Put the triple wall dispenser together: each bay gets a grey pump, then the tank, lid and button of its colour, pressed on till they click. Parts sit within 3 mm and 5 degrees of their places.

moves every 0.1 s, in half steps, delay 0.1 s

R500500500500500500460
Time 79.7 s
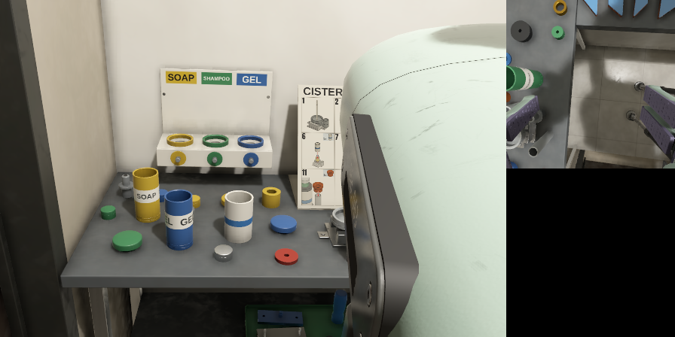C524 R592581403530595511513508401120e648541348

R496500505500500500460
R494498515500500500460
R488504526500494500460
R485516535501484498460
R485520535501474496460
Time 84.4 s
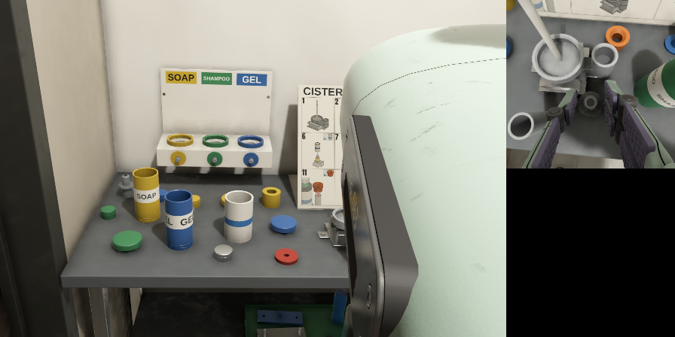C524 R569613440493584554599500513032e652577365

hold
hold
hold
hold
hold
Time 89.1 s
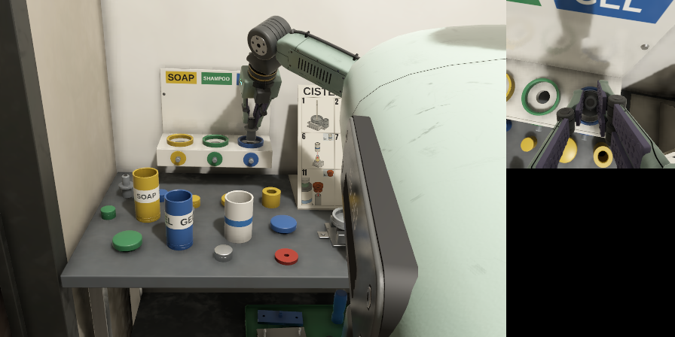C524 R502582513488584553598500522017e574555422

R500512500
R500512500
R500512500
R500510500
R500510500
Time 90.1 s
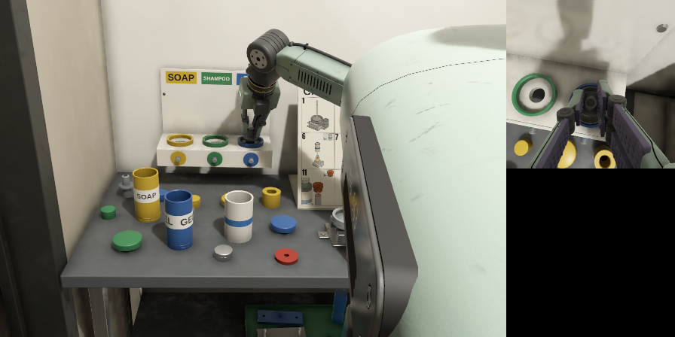C524 R502588513488584553598500522017e576558423

R498512499e502506501
R500512500e501508502
R500510500
R500508500
R500506500
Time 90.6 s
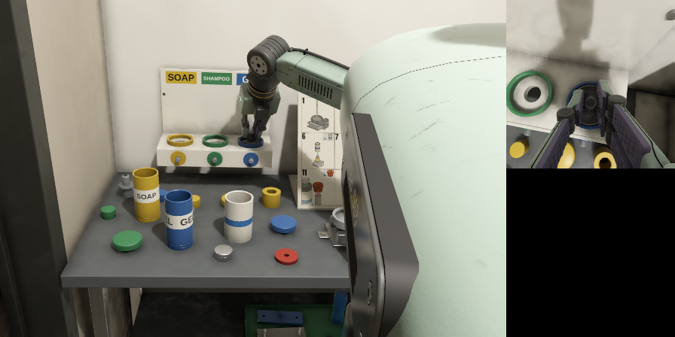C524 R503591513488584553598500522017e577559423

hold
hold
R500502500498500501510
R500502500498500501508
R500502500500500500500
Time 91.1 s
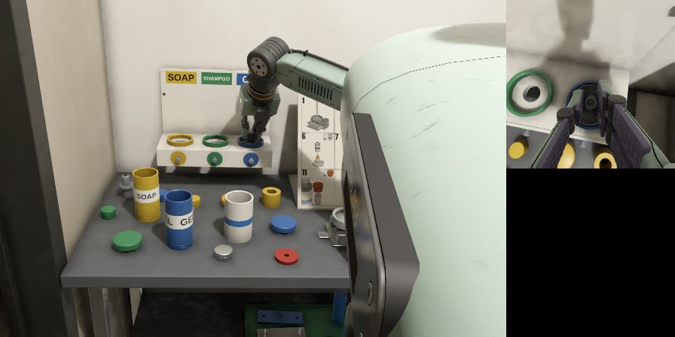C524 R502591513488584553598500522018e577560423

hold
R500498500
R501488498
R498472493
R493458481
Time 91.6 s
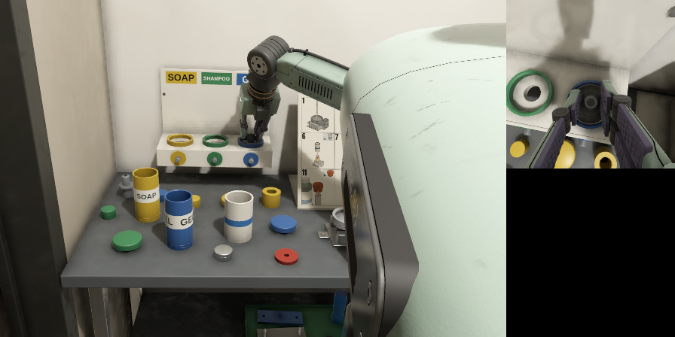C524 R503591513488584553598500522025e577559423

R486458462502498501540
R476470434504494501540e528476490
R469484414504492501540e537480488
R468494405506490502540e541490489
R464498397508486502535e538492491
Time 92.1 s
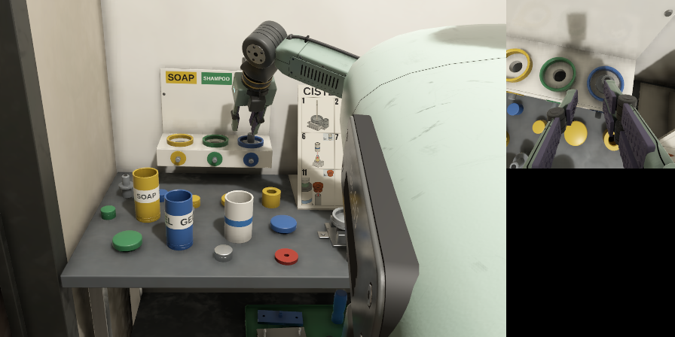C524 R498582499485583555597500526037e582554421

R466502398508486502500e532492491
R464504395506486502500e524490490
R462508395506484502500
R462512397507484504500
R459516398507486504500
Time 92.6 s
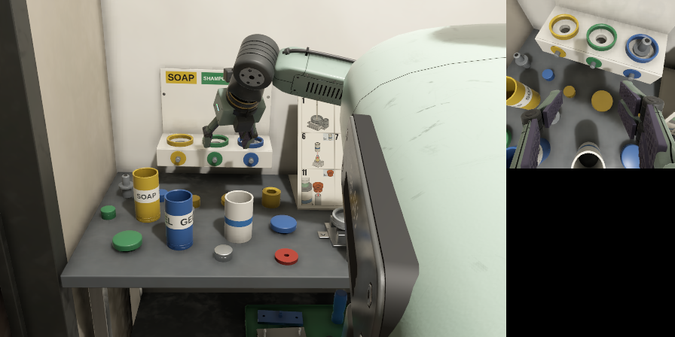C524 R488582471476578559592499538072e590551418

R457520400505486504500e491496502
R455522405505486504500e482494503
R456524410505486504500
R463518428503490503500
R470516447501494502500
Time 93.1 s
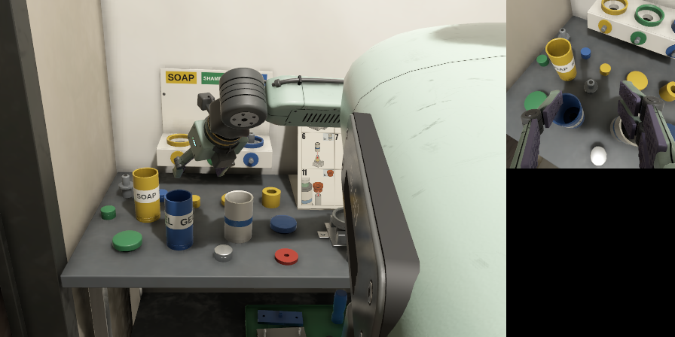C524 R476588445466572560587500550072e587551419

R479514471502496501500
R488512486
hold
hold
hold
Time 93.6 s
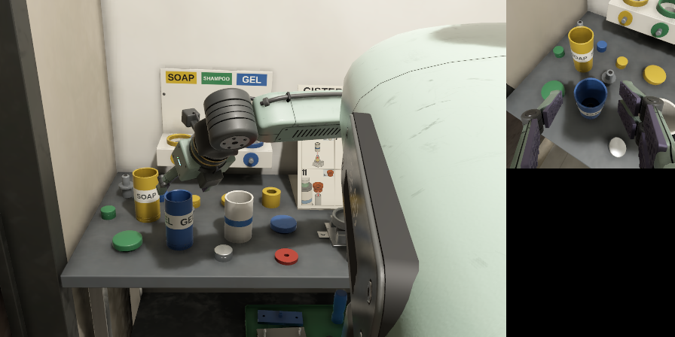C524 R471591437463571560585500553072e582551420

R499504502
R499510504
R496518507
R493526510
R492532512
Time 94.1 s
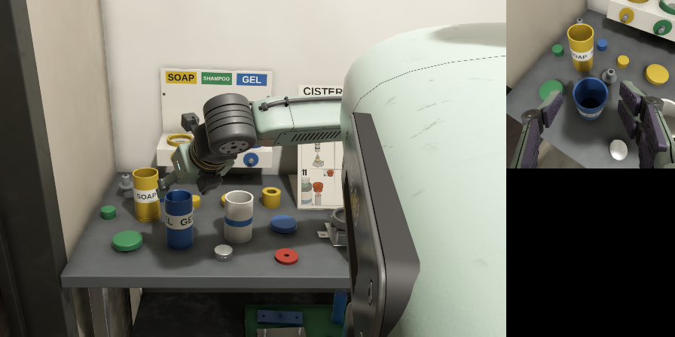C524 R471594438463571560585500553072e582553421

R492538514
R491540516
R492540514e494514505
R492534512
R493524508
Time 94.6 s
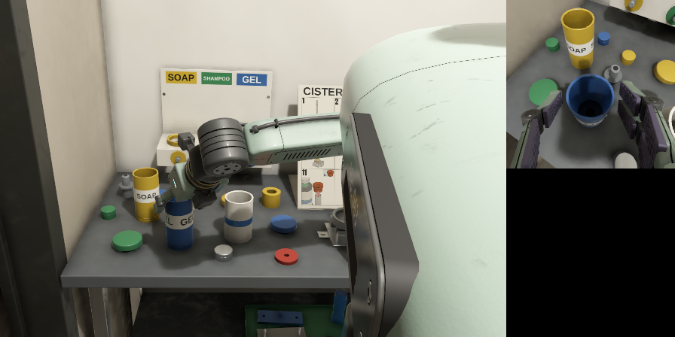C524 R468604442463571560585500553072e580558422

R496516505
R499510504
hold
R499502502
R500500500500500500468
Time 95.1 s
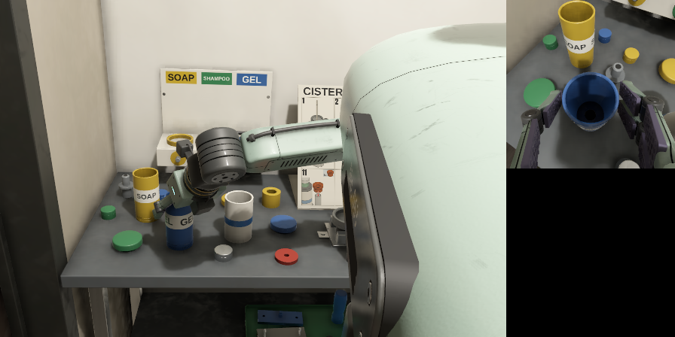C524 R468607443463571560585500553072e579560423

R500500500
hold
hold
hold
hold
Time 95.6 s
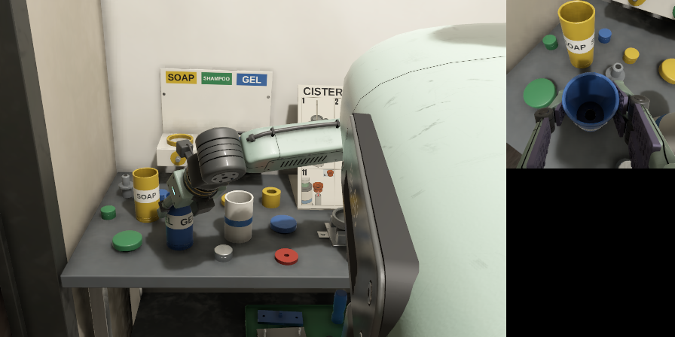C524 R468607443463571560585500553053e579560423

hold
hold
hold
hold
R501490498
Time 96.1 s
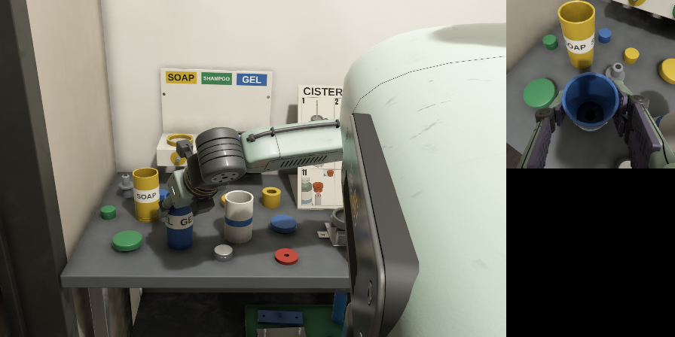C524 R468607443463571560585500553052e579560423

R502478499
R510458503
R516440511500502500500
R526426526500504500500
R533424543500506500500
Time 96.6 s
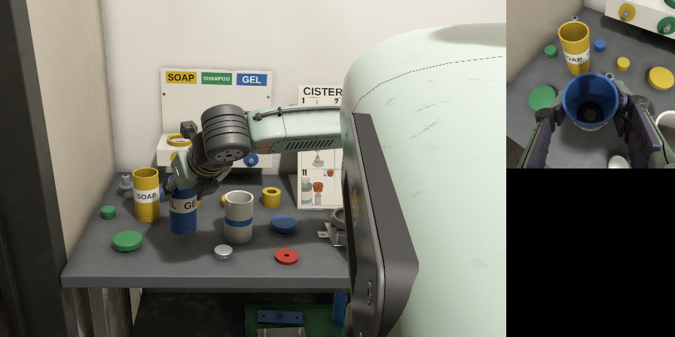C524 R470597444464571560585500552052e581556422

R536428561500508500500e530470484
R535438571500512500500
R532448581500512500500
R528456588500512500500
R526460593502514501500
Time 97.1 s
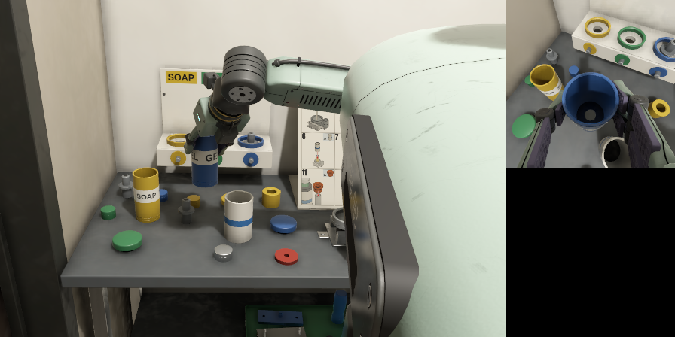C524 R480579463469572563590500544052e587550418

R526464593502514501500e490490499
R529470592502512501500e490492499
R533470593502512501500e489496501
R539472593502514501500e487498502
R542476590502514501500e487498502
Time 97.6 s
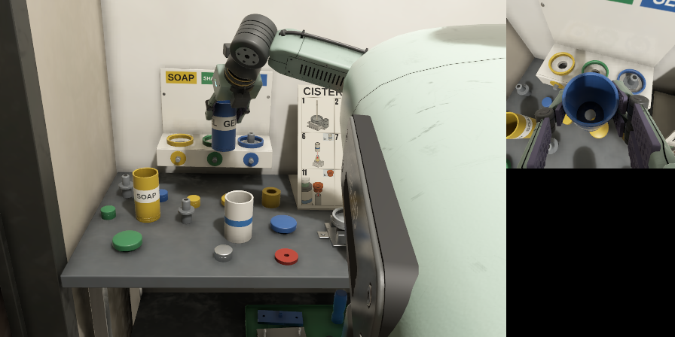C524 R488570489477572566594500533052e585549419

R545480586502512499500
R549486581502510499500
R546494568502510501500
R535502550502508501500
R519510533
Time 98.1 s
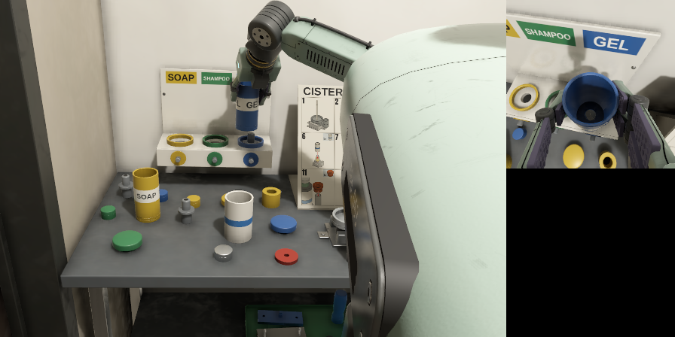C524 R500567510484571568597500523052e582549420

R509514519
hold
R502502501
hold
hold
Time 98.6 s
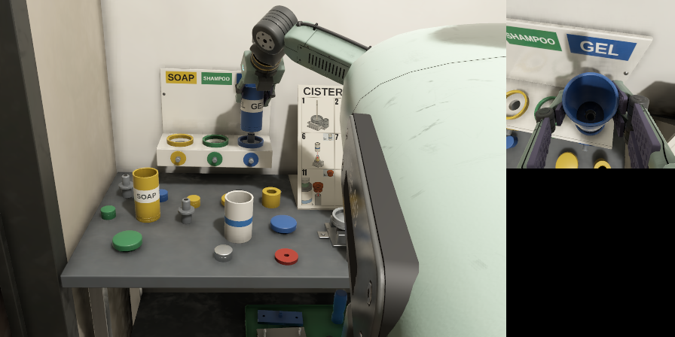C524 R502569514485571569598500522052e581551420

R500504500
R500508500
R500516500
R498522499e506504500
R498528499e508508500
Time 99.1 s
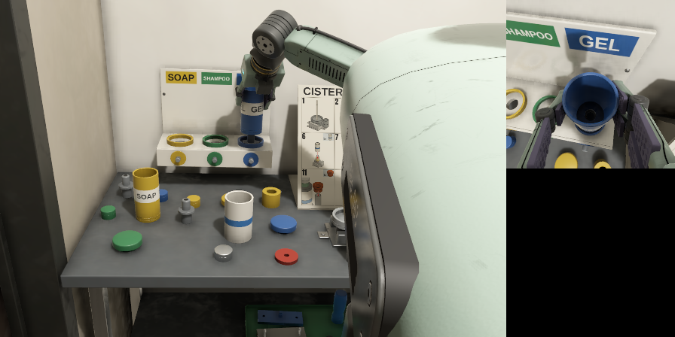C524 R502571514485571569598500522052e582552420

R500530500e508508500
R502528501e508512502
R500524500e506512502
R500522500498500499500
R501520502
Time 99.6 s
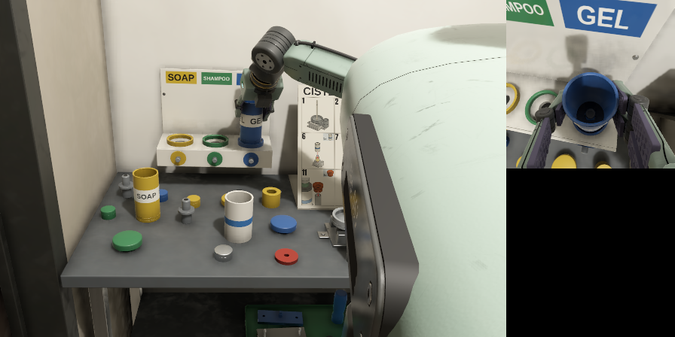C524 R502578514485571569598500522052e584555421

R501524504496500501500
R501532504494500500500
R501540504492502498500
R500544506
R502544507
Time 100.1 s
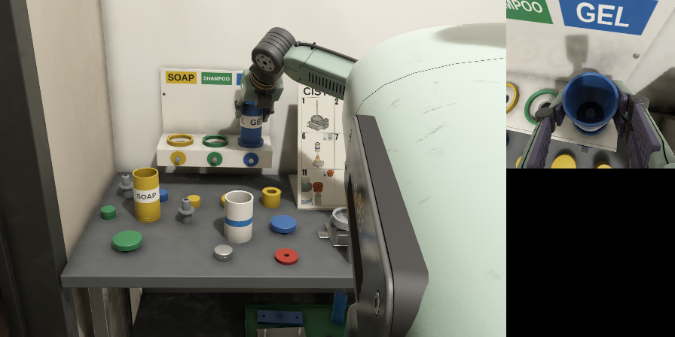C524 R502579514485571569598500522052e583556421

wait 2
R501534504494500500500
R499524502496500499500
R499514502498500499500
R499506502498500499513
R499504502500500500500
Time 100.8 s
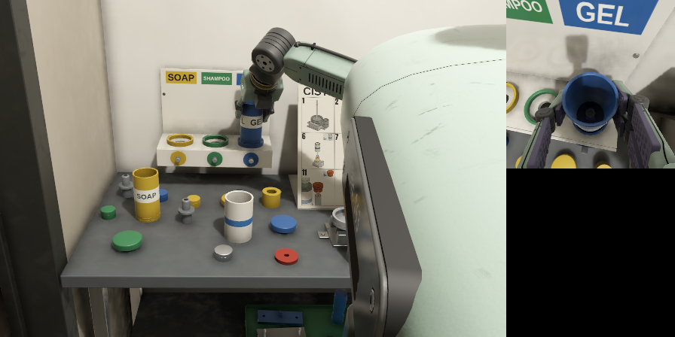C524 R502579514485571569598500522052e584556421

hold
hold
hold
hold
R501500498
R502492492
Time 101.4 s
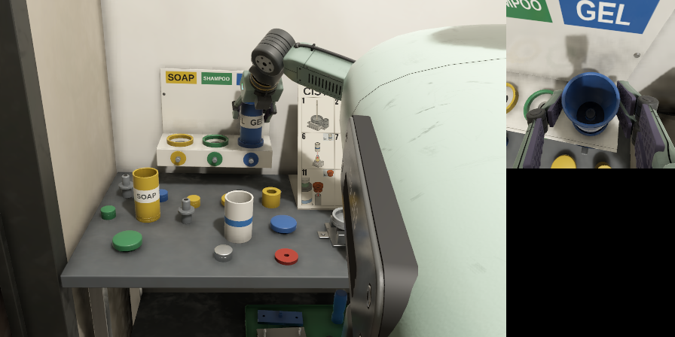C524 R502579514485571569598500522065e584556421

R505482485
R507468469
R509456450500498500471e528468483
R510456430e538464478
R507470414500496500500e544474478
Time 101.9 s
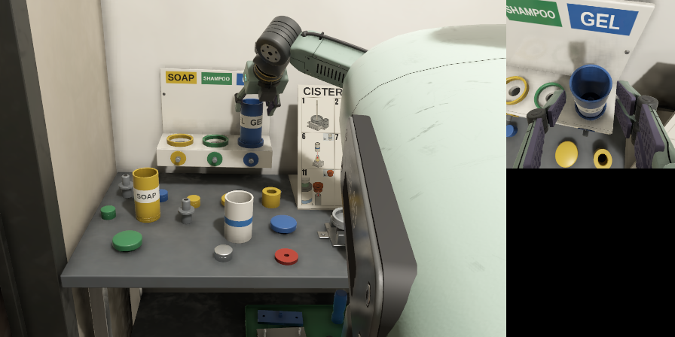C524 R504571505484571569597500522062e588552419

R496500409500494500500e543488482
R484528408500492500500e533500489
R469544407498492499500e520506496
R461550413498492499500e506508502
R452554415500490500500e496510505
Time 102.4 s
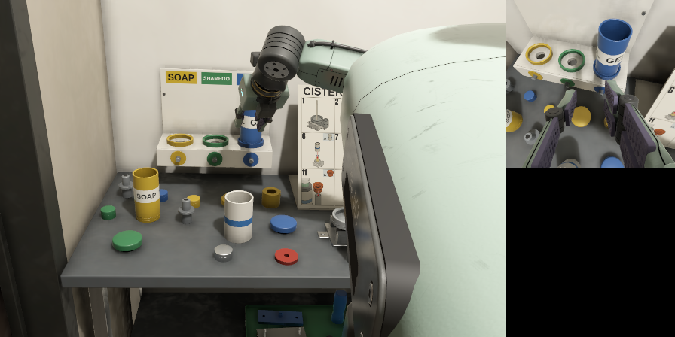C524 R500575480480570568596500528036e598549415

R447556418500490500500e485512510
R441554430500492500500e468512516
R433558438500492500500e456514520
R430560462500492500500e448520522
R425558484499492502500e441524522
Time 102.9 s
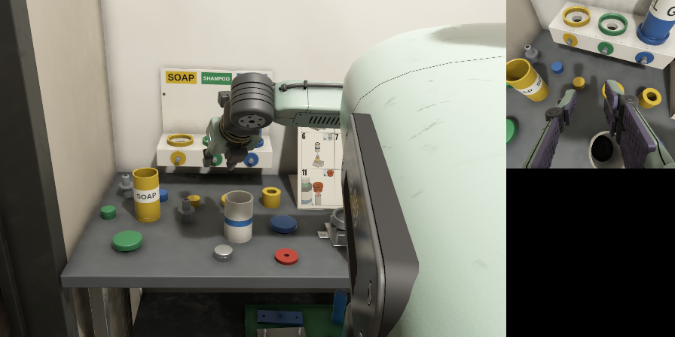C524 R484590461474569567593499536036e592552418

R434550491499494502500
R451542490500494500500
R470532495
R487524500
R498512501
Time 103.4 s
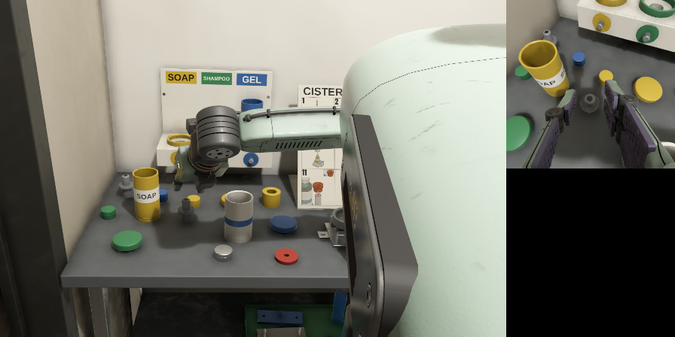C524 R471602459471569566592500540036e579557422

hold
hold
R500500500
hold
R499506502
R498512506
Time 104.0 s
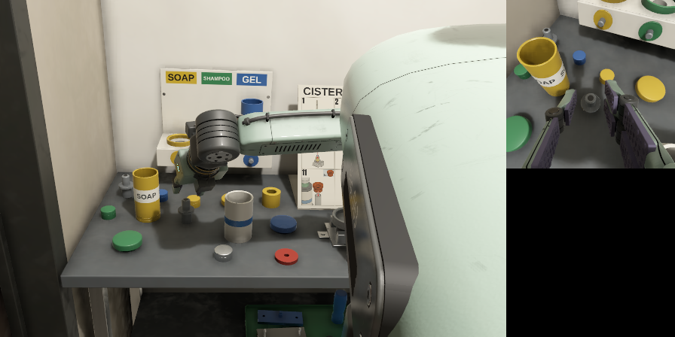C524 R470603459471569566591500540036e579558423

R495522509
R494530513
R494532513
R495530511
R498522508
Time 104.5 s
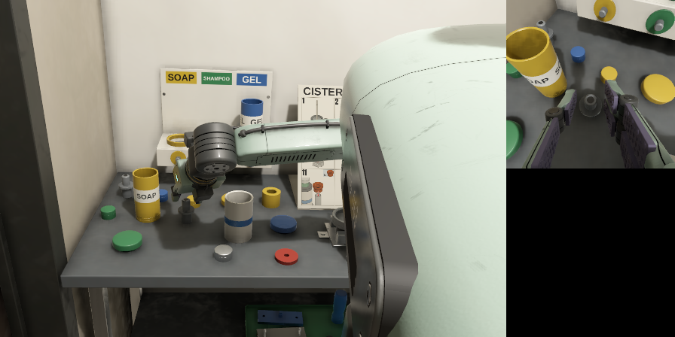C524 R469610462471569566591500540036e577562424

R498514506
hold
hold
R500500500500500500473
hold
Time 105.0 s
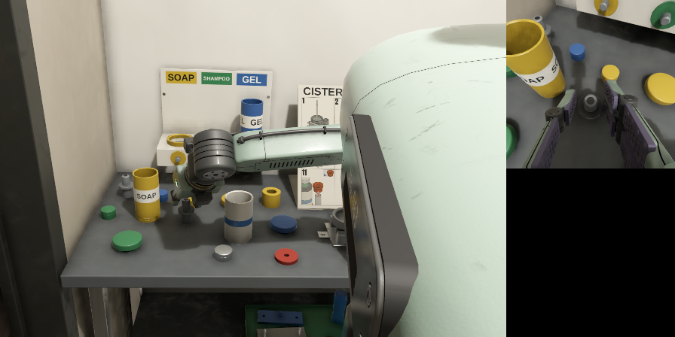C524 R469613463471569566591500540036e577564424

hold
hold
hold
hold
hold
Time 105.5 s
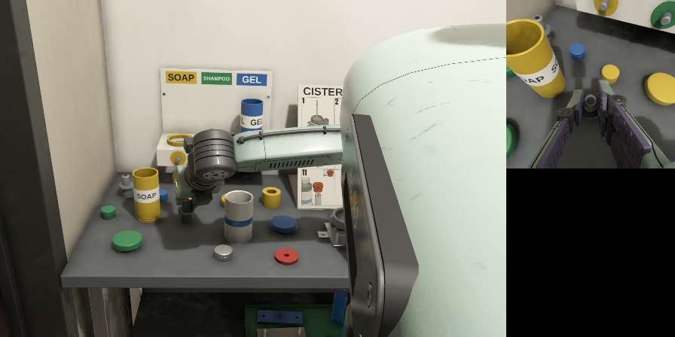C524 R469613463471569566591500540017e577564424

hold
hold
hold
R500488500
R500474500
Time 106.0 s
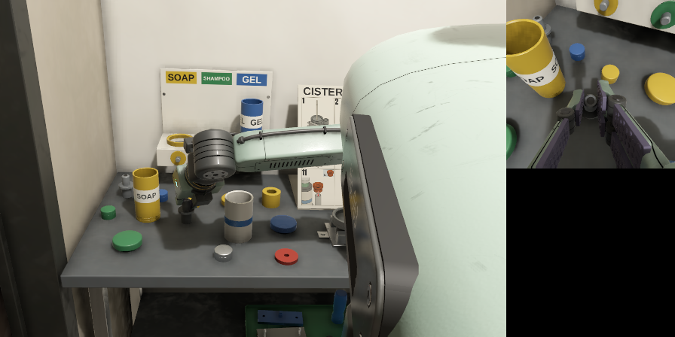C524 R469613463471569566591500540016e577564424

R499454510
R494438525500502500500e493466494
R485426544500504500500
R478420560500506500500
R475422570500506500500
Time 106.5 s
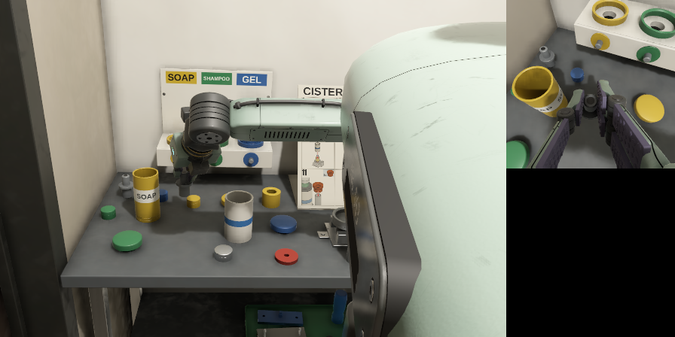C524 R466597470472570566592500539016e575557423

R476424574502506501500
R479426579502506501500
R483436587502506501500
R487454594502506501500e444494492
R490472597502506501500e438500492
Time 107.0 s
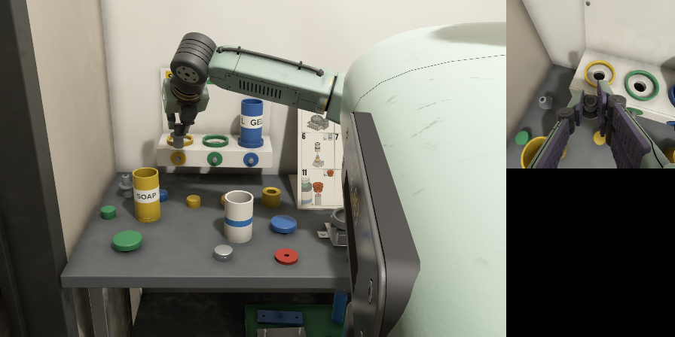C524 R461578492476570567594500533016e561553422

R491496585e445512494
R493518567504502501500e456518500
R496524541504502501500
R498522522
hold
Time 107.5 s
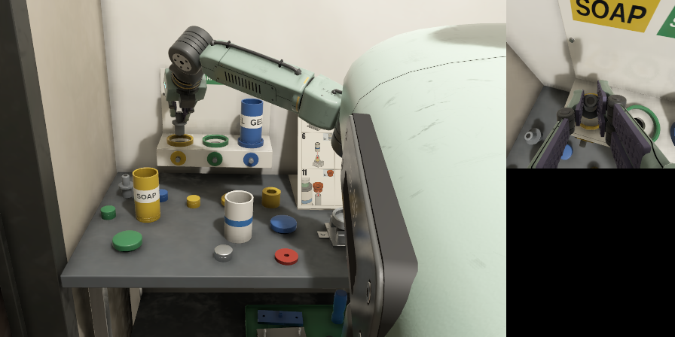C524 R459579509478570568595500530016e547555420

R499504502
hold
hold
R500504500
R500506500
R500508500
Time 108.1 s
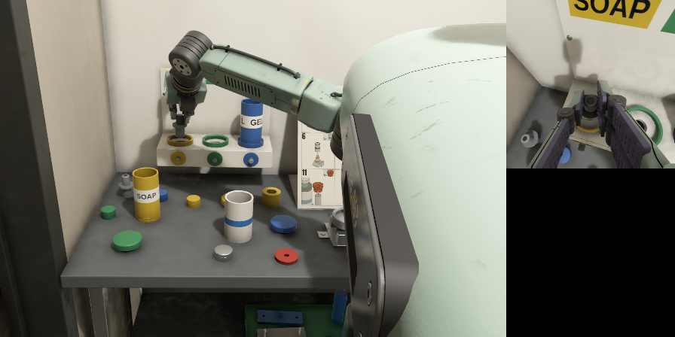C524 R459580510478569569595500530016e547556421

R500510500
R500512500
R500512500
R500512500
R500512500
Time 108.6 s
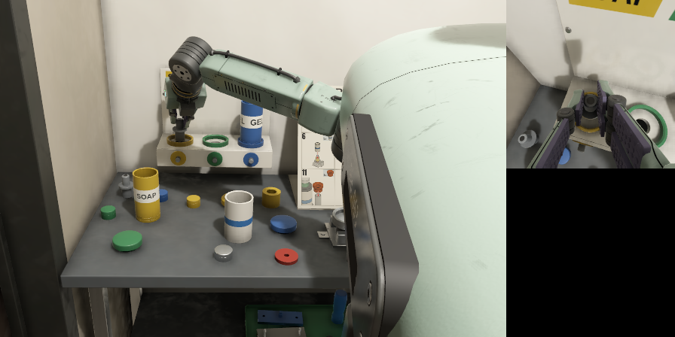C524 R459583510478569569595500530016e548558421

R500512500
R500510500
R500510500
R500512500
R500512500
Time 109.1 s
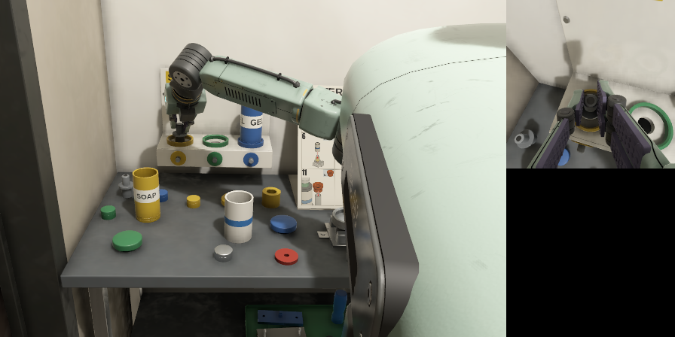C524 R459586510478569569595500530016e548559422

R500512500
R500512500
R500512500
R500510500
R500510500
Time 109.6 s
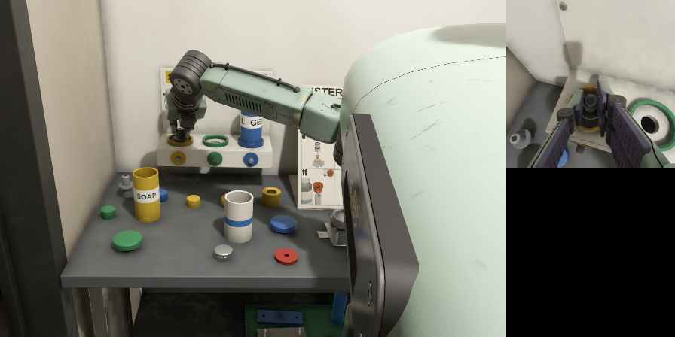C524 R459590510478569569595500530016e549561422

R500510500
R500510500498500499500
hold
hold
R500500500500500500500
hold
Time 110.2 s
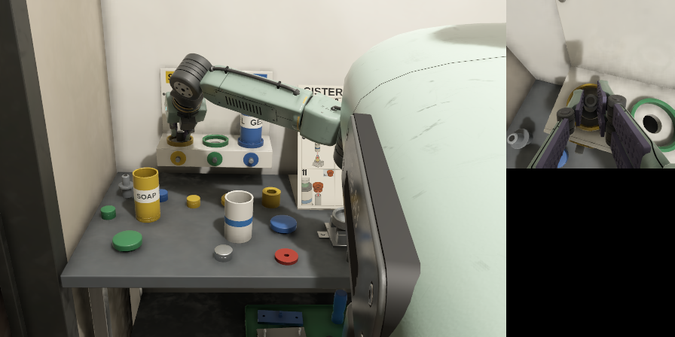C524 R459591510478569569595500530016e549562422

hold
hold
R500500500500500500510
R500500500500500500508
hold
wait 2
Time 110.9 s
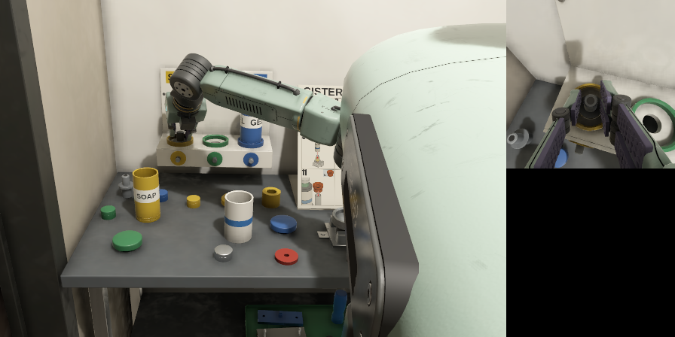C524 R459591510478569569595500530025e549562422

R500492500
R501482496
R504466487
R508456473500498500540
R511464449500494500540
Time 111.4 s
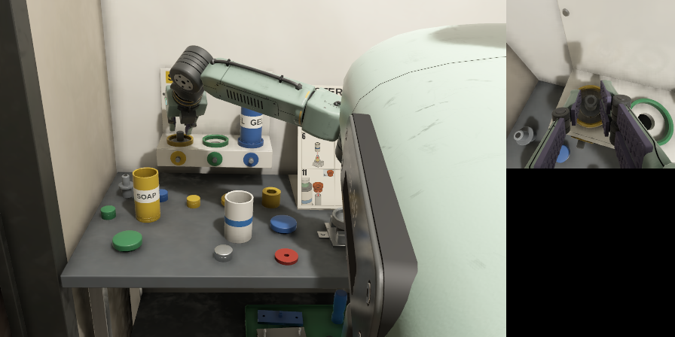C524 R459586508478569569595500531025e550560422

R511480428500492500540
R503496413500488500540e558482501
R495510405500484500537e554486500
R485520404500484500500
R474526407500484500500
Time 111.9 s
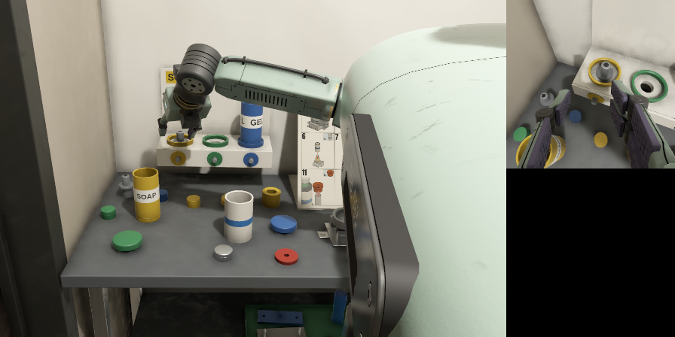C524 R460583486470568567591500541056e564555422

R467528409500484500500
R466526417500486500500e496502501
R469520430499490502500e492498500
R474514448499492502500
R482512470
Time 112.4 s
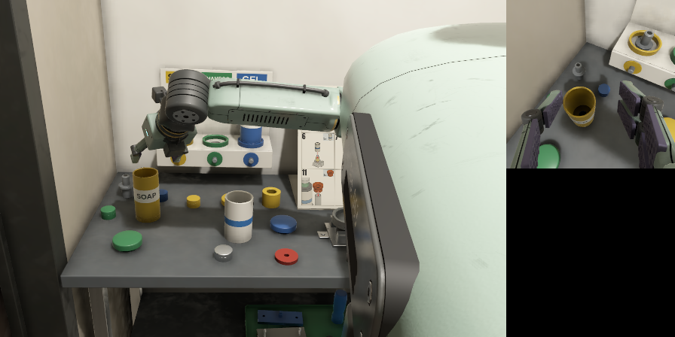C524 R452589464462567564586500551072e566555423

R489512486
R496508499
hold
hold
hold
R499504502
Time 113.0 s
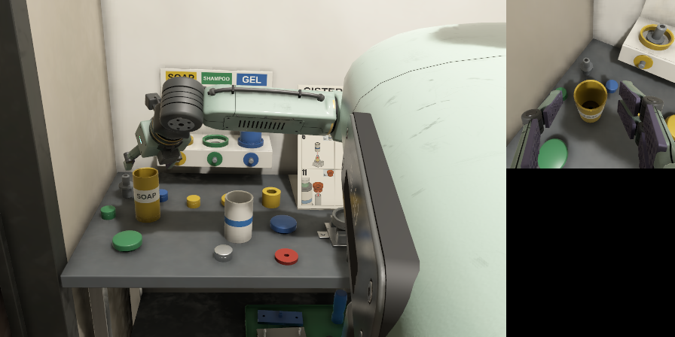C524 R450591462461567563585500553072e564556423

R499510504
R496518505
R493524508
R492532512
R492540514
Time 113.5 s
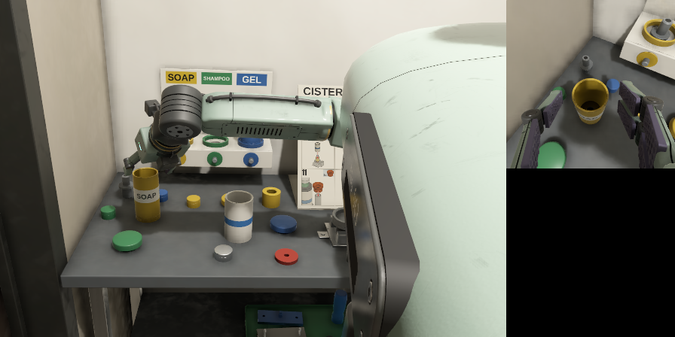C524 R449595463461567563585500553072e563559423

R492542514
R490538514
R492532512
R495526509
R496516507
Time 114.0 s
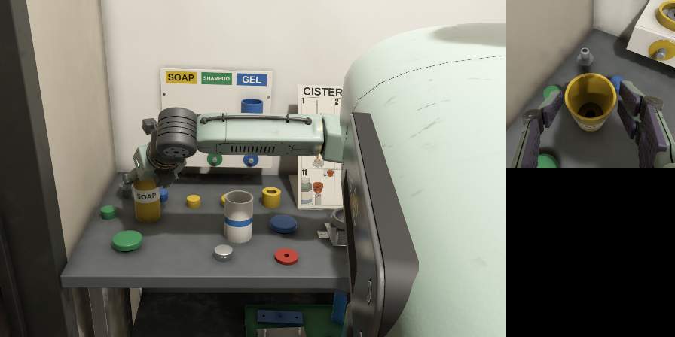C524 R447606467461568563585500553072e561565425

R497508503
R499504502
R500502500
hold
R500500500500500500469
hold
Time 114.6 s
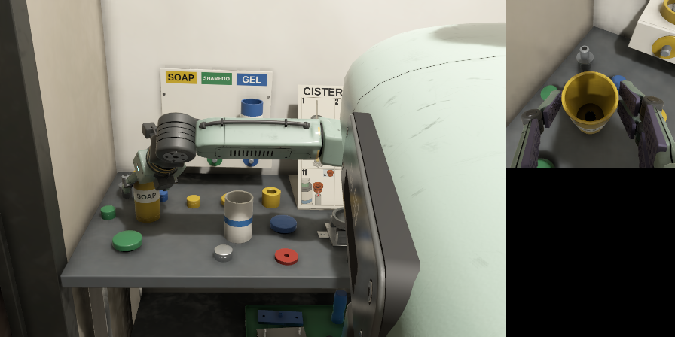C524 R446607468461567563585500553072e560566425

hold
hold
hold
hold
hold
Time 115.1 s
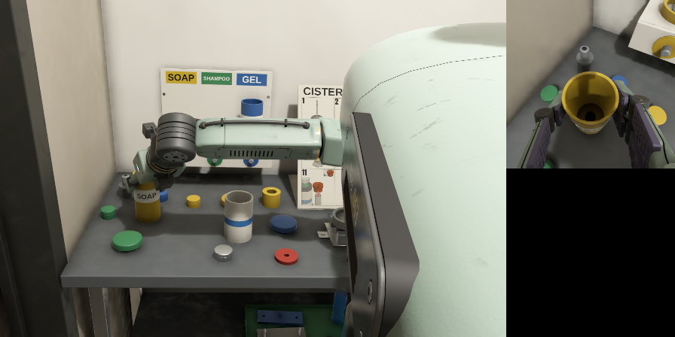C524 R446607468461567563585500553053e560566425

hold
hold
hold
hold
hold
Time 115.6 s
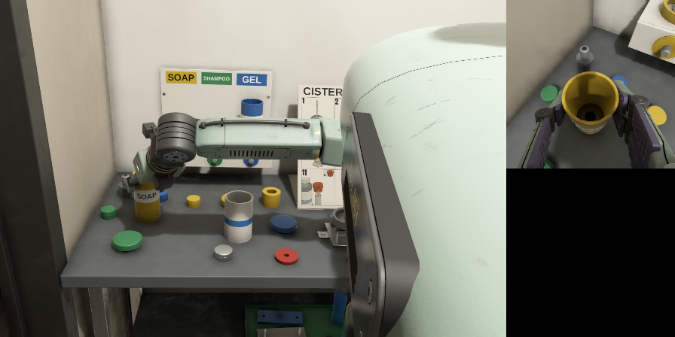C524 R446607468461567563585500553052e560566425

R501488498
R504474499e503480497
R512454510e506470495
R518436524500502500500
R522422544500504500500
